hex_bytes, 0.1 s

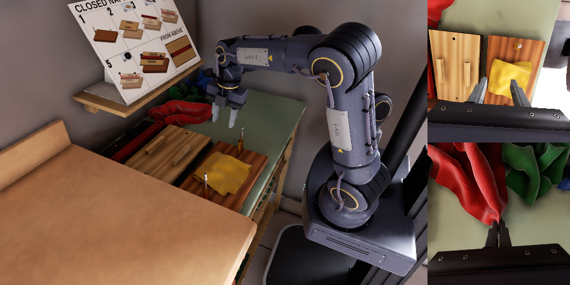R 13 638 1070, -34 93 15, 31 -5 95, 2. L 36 483 740, -6 99 8, 89 9 -44, 45. Base. Camera 680, 1 61 79, 100 -1 0

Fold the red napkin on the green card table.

74A8337A680A7BE7A5F50800800800800800800968800800800
